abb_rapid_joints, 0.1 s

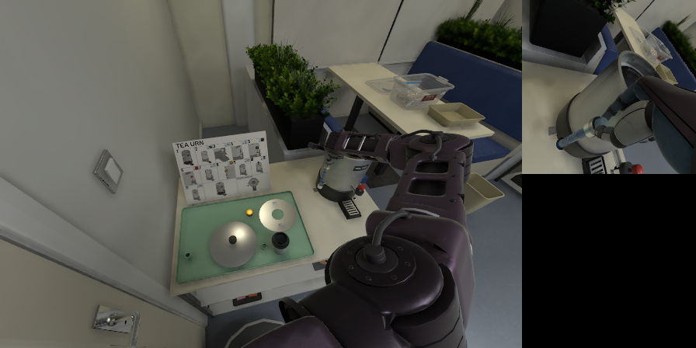R joints 51 82 -81 77 45 -49 90, 400 -613 256, 2 -4 -100, 38 -92 4, 3, tips 14 29 104, 13 51 105, 6 38 53, -9 36 47, -18 35 43. Torso joints 850. Base. Head -37 48. Camera 113 -52 810, 54 -41 -74, -60 -80 0
MoveAbsJ [51.2,82.3,-81.3,76.7,44.6,-49.3,89.8], vmax, fine, tool0;
g_MoveTo 2.6;
Set_thumb [13.6,29.2,104.3];
Set_index [13.3,50.8,105.2];
Set_middle [5.8,37.9,52.8];
Set_ring [-8.8,36.0,46.9];
Set_little [-18.4,35.2,42.5];
Set_torso [850.0];
Set_base [0.0,0.0,0.0];
Set_head [-37.2,47.6];

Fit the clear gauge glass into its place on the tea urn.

MoveAbsJ [51.0,82.1,-81.4,76.4,44.5,-49.0,89.9], vmax, fine, tool0;
g_MoveTo 0.0;
Set_thumb [14.5,38.2,101.3];
Set_index [15.0,42.0,102.3];
Set_middle [5.8,38.0,52.7];
Set_ring [-9.0,36.3,46.8];
Set_little [-18.1,35.2,42.4];
Set_head [-37.1,47.6];
